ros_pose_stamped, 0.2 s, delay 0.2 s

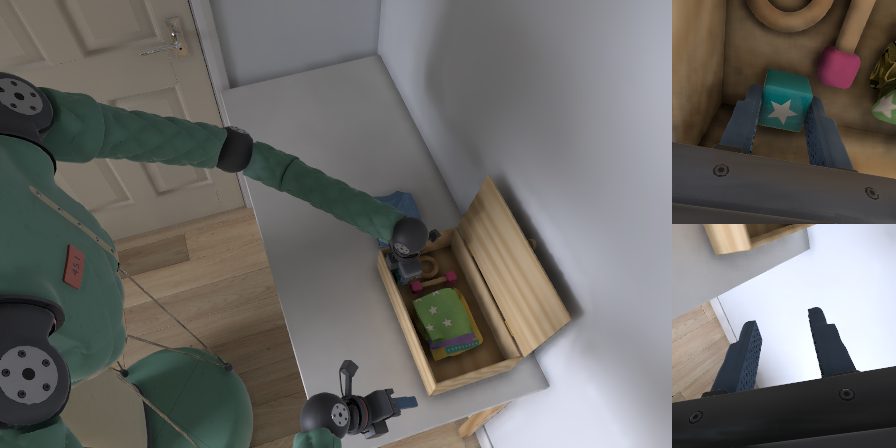R 642 -345 1027, 77 1 -64, 64 0 77, 40. L 794 13 834, 0 0 -100, 0 -100 0, 35. Base. Camera 451 -537 2155, 14 49 -86, 96 -29 -1
right_pose: {position: {x: 0.6423, y: -0.3455, z: 1.0272}, orientation: {x: 0.640, y: 0.641, z: 0.302, w: 0.297}}
right_gripper: {position: 0.0404}
left_pose: {position: {x: 0.7943, y: 0.0130, z: 0.8336}, orientation: {x: -1.000, y: -0.001, z: -0.001, w: 0.001}}
left_gripper: {position: 0.0350}
base: {forward: 0.0000, left: 0.0000, turn_left: 0.000}

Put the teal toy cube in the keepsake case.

right_pose: {position: {x: 0.6424, y: -0.3456, z: 1.0270}, orientation: {x: 0.640, y: 0.640, z: 0.302, w: 0.297}}
left_pose: {position: {x: 0.7936, y: 0.0130, z: 0.8224}, orientation: {x: -1.000, y: 0.000, z: -0.001, w: 0.001}}
left_gripper: {position: 0.0303}
